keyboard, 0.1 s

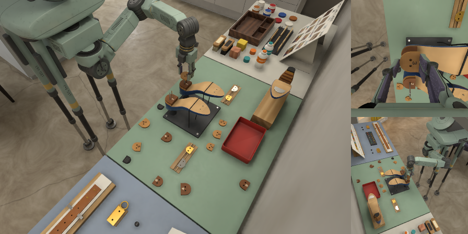R 48 745 790, 0 100 0, 81 0 -58, 46. Base. Camera 1732, 0 82 58, 100 0 0

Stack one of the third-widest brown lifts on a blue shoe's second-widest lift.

> f13 s1 x10
